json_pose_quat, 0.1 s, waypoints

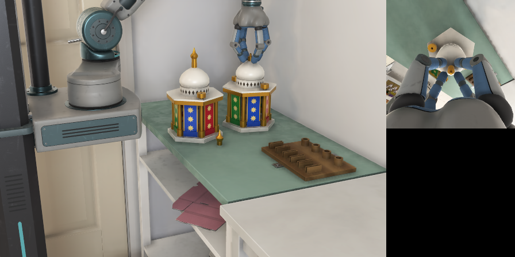R 586 151 988, 0 0 -100, 2 -100 0, 31, tips 0 -25 157, 25 0 157, 0 25 157, -24 0 157. Base. Camera -173 -1286 1304, 34 88 -33, 93 -37 -1
{"arm": {"position": [0.586, 0.151, 0.988], "rotation": [0.001, 1.000, 0.011, -0.001], "gripper": 0.031, "thumb": [0.000, -0.025, 0.157], "index": [0.025, 0.000, 0.157], "middle": [0.000, 0.025, 0.157], "ring": [-0.024, 0.000, 0.157]}, "base": [0.000, 0.000, 0.000]}

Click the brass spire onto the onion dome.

{"arm": {"position": [0.586, 0.152, 0.999], "rotation": [0.001, 1.000, 0.008, 0.000], "gripper": 0.030}}
